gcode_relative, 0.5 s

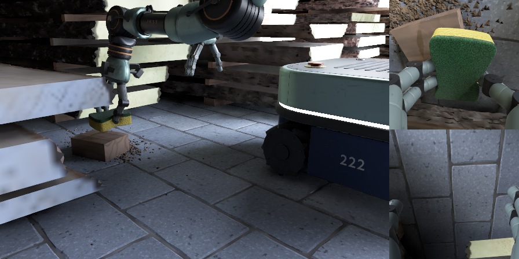R 621 7 194, 0 0 -100, 0 100 0, 126, tips 0 -75 146, 12 74 147, -12 74 147. L 546 428 121, 11 21 -97, -99 -3 -12, 44, tips 0 34 146, 12 -27 147, -12 -27 147. Camera -249 843 339, 71 -64 -29, -67 -74 0

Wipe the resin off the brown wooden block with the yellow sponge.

T1 G91 G1 X0.0 Y0.2 Z0.0
T2 G91 G1 X-48.3 Y28.5 Z22.5 A0.0 B0.0 C0.0 S29.3
